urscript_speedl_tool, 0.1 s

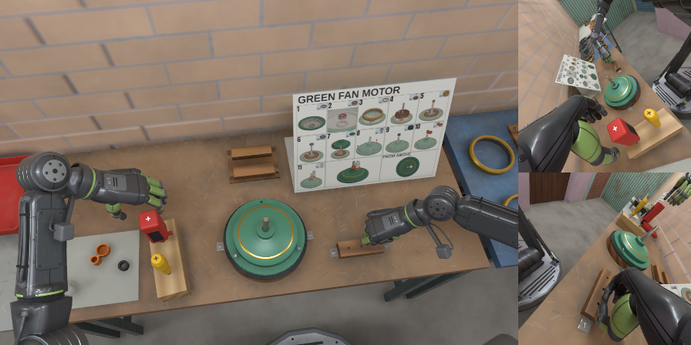R 300 980 298, 1 100 -1, -99 0 -12, 0, tips 18 34 107, 19 52 108, 7 44 66, -10 42 59, -21 41 53. L -253 759 299, -1 100 -1, -97 -1 -24, 62, tips 15 -8 125, 21 -85 126, 4 -85 125, -12 -86 122, -27 -88 110. Base. Camera 1799, 0 89 46, 100 0 0

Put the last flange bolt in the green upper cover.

speedl(in_tool([-0.068, 0.115, -0.049, 0.00, 0.00, 0.00]), a=5) # right
rq_move(255) # right
set_thumb([0.000, 0.000, 0.000]) # right
set_index([0.000, 0.000, 0.000]) # right
set_middle([0.000, 0.000, 0.000]) # right
set_ring([0.000, 0.000, 0.000]) # right
set_little([0.000, 0.000, 0.000]) # right
speedl(in_tool([0.002, -0.003, -0.002, 0.00, 0.00, 0.00]), a=5) # left
rq_move(90) # left
set_thumb([0.000, 0.000, 0.000]) # left
set_index([0.000, 0.000, 0.000]) # left
set_middle([0.000, 0.000, 0.000]) # left
set_ring([0.000, 0.000, 0.000]) # left
set_little([0.000, 0.000, 0.000]) # left
set_base([0.000, 0.000, 0.00])
